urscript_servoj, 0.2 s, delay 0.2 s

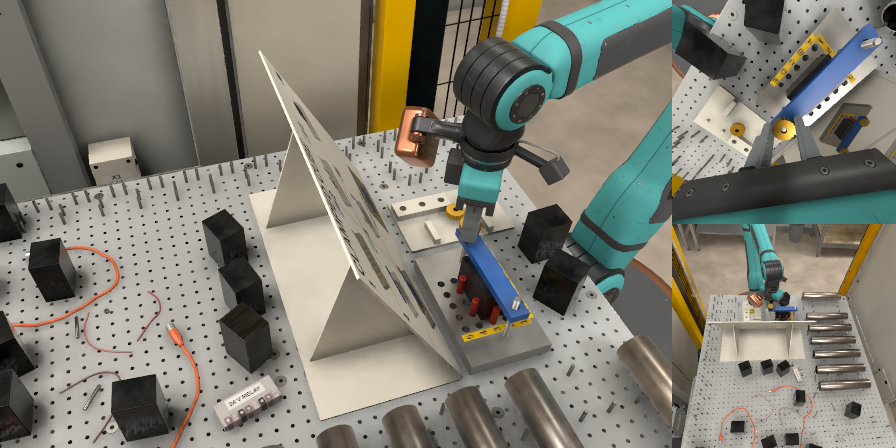R joints 4 -28 124 1 84 46, 373 -17 103, 0 1 -100, 76 64 1, 29. Base. Camera 857 377 726, -38 -58 -72, -83 55 0
servoj([0.0627, -0.4853, 2.1574, 0.0101, 1.4695, 0.8064])
rq_move(188)
set_base([0.000, 0.000, 0.0000])

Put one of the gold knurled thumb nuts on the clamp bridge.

servoj([0.0598, -0.4847, 2.1568, 0.0038, 1.4676, 1.8612])
rq_move(255)
set_base([0.000, 0.000, -0.0001])
